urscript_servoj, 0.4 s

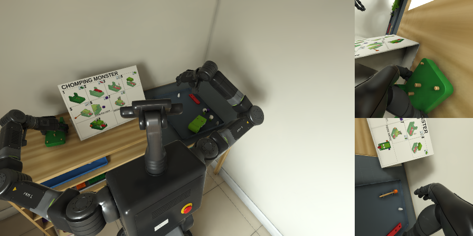R joints 112 85 -65 117 83 -85 -8, 447 -424 1043, 23 -41 -88, 87 50 0, 96, tips 15 -12 123, 21 106 124, 4 106 125, -13 107 122, -28 104 102. L joints 83 39 -61 55 107 -76 -102, 663 252 818, 41 -9 -91, 23 97 0, 83, tips 15 1 126, 24 -98 126, 6 -97 125, -10 -40 61, -21 -39 55. Torso joints 171. Base. Camera -218 184 1663, 55 -47 -69, -56 -82 12
servoj([1.9589, 1.4882, -1.1307, 2.0432, 1.4447, -1.4806, -0.1464]) # right
rq_move(0) # right
set_thumb([0.015, -0.012, 0.123]) # right
set_index([0.021, 0.106, 0.124]) # right
set_middle([0.004, 0.106, 0.125]) # right
set_ring([-0.013, 0.107, 0.122]) # right
set_little([-0.028, 0.104, 0.102]) # right
servoj([1.4544, 0.6759, -1.0597, 0.9686, 1.8712, -1.3339, -1.7804]) # left
rq_move(34) # left
set_thumb([0.015, 0.001, 0.126]) # left
set_index([0.024, -0.098, 0.126]) # left
set_middle([0.006, -0.097, 0.125]) # left
set_ring([-0.010, -0.040, 0.061]) # left
set_little([-0.021, -0.039, 0.055]) # left
set_torso([0.171])
set_base([0.000, 0.000, 0.0000])

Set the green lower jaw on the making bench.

servoj([1.9591, 1.4895, -1.1305, 2.0441, 1.4452, -1.4797, -0.1464]) # right
servoj([1.4746, 0.6827, -1.0557, 0.9840, 1.8676, -1.3499, -1.7562]) # left
rq_move(73) # left
set_thumb([0.016, -0.025, 0.126]) # left
set_index([0.023, -0.083, 0.128]) # left
set_middle([0.006, -0.082, 0.124]) # left
set_ring([-0.010, -0.041, 0.057]) # left
set_little([-0.021, -0.040, 0.052]) # left
set_base([0.000, 0.000, -0.0001])
